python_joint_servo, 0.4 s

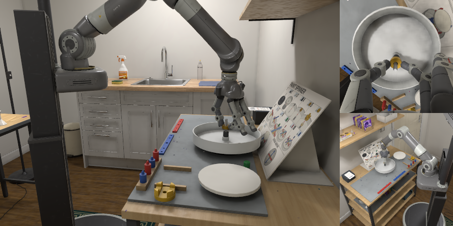R joints 30 50 -5 85 -7 52 20, 590 -344 115, 0 2 -100, 30 -95 -2, 26, tips 0 -28 176, 30 105 172, 0 22 178, -30 105 172. Torso joints 894. Base. Camera 33 -1181 416, 34 91 -25, 93 -36 -2
arm.servo_j([0.518, 0.876, -0.091, 1.490, -0.114, 0.915, 0.358])
arm.gripper.move(0.026)
arm.move_thumb(0.000, -0.028, 0.176)
arm.move_index(0.030, 0.105, 0.172)
arm.move_middle(0.000, 0.022, 0.178)
arm.move_ring(-0.030, 0.105, 0.172)
torso.move(0.894)
base.move(0.000, 0.000, 0.000)

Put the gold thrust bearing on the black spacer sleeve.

arm.servo_j([0.520, 0.901, -0.089, 1.488, -0.103, 0.884, 0.363])
arm.gripper.move(0.011)
arm.move_thumb(0.000, -0.022, 0.174)
arm.move_index(0.030, 0.107, 0.171)
arm.move_middle(0.000, 0.015, 0.176)
arm.move_ring(-0.030, 0.107, 0.171)
